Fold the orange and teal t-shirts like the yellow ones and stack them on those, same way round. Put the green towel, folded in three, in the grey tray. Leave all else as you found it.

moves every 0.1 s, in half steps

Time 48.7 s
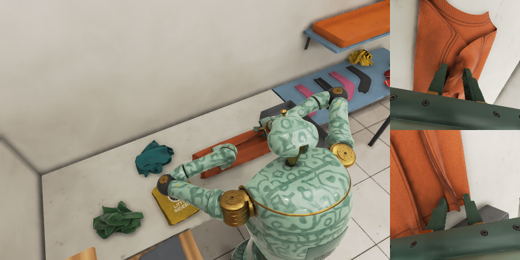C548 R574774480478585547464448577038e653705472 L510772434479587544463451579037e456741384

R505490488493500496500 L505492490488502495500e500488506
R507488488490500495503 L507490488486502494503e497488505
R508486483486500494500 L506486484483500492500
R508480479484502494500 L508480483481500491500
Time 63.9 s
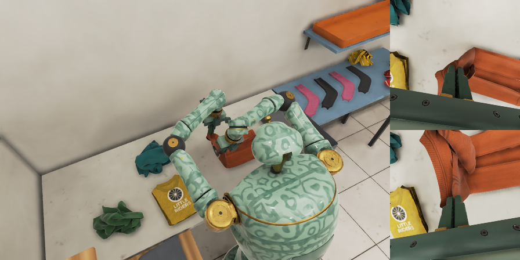C548 R518742426476595517590516542003e589698461 L505742455486599494589515542003e467700404

B500484499
B499469499
B499456499
B499451499
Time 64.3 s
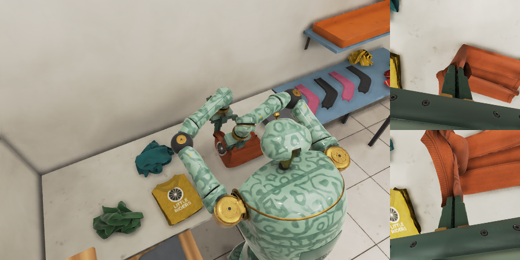C548 R529742431476595517590515541003e600698465 L516742460486599494590515542003e478700409

R502498499 B499453499
B499462499
R497498497500500500500 B499474500
hold
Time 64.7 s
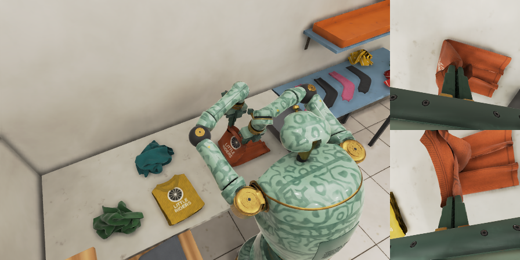C548 R545742438475595517590516541003e616698472 L532742467486599494590516542003e493700416

hold
L495500497
hold
hold
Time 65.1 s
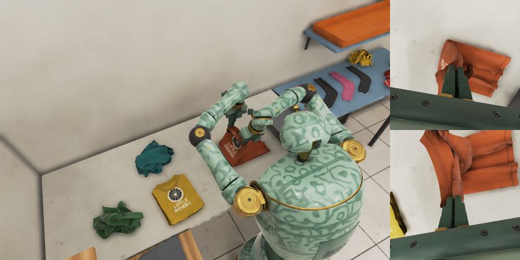C548 R545742437476595517590516541003e616698472 L531742467486599494590515542003e493700416

hold
hold
hold
hold
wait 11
